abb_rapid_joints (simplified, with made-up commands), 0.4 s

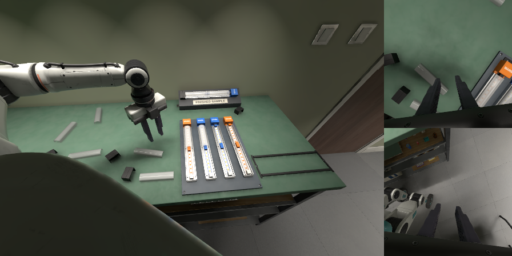R joints 114 102 -97 135 -82 105 30, 259 -400 153, 0 0 -100, 8 -100 0, 38. L joints 98 76 -103 117 89 -84 115, 386 357 71, 1 -1 -100, 96 -26 1, 38. Torso joints 387. Base. Head 30 46. Camera 140 40 497, 60 35 -72, 50 -87 0
T_ROB_R: MoveAbsJ [114.0,102.1,-96.9,135.2,-81.5,104.9,29.8], v10, fine, tool0;
T_ROB_R: g_MoveTo 38.0;
T_ROB_L: MoveAbsJ [98.1,75.9,-103.4,116.6,89.3,-83.7,115.2], v10, fine, tool0;
T_ROB_L: g_MoveTo 37.9;
Set_torso [386.6];
Set_base [0.0,0.0,0.0];
Set_head [30.0,46.0];

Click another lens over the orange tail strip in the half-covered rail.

T_ROB_R: MoveAbsJ [113.9,102.1,-97.0,135.3,-81.6,104.9,29.8], v10, fine, tool0;
T_ROB_L: MoveAbsJ [97.4,96.7,-101.3,121.5,87.3,-87.0,120.9], v300, fine, tool0;
Set_base [0.1,0.1,0.0];
